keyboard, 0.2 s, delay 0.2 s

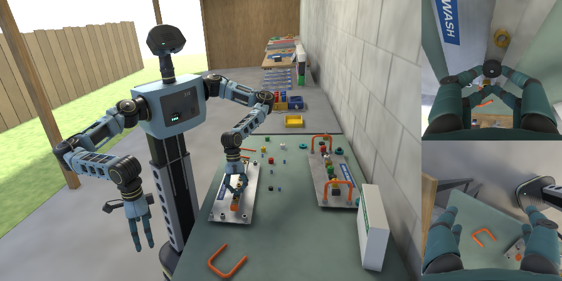R -281 577 626, 1 100 0, -26 0 97, 112, tips 18 -65 131, 19 65 131, -19 65 131, -19 -65 131. L 28 680 915, 0 95 -30, 100 0 -2, 23, tips 18 20 131, 19 -19 131, -19 -4 126, -19 6 127. Base. Camera 1607, -5 43 90, 99 12 0

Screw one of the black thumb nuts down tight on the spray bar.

L> a4 w5 e24 x15
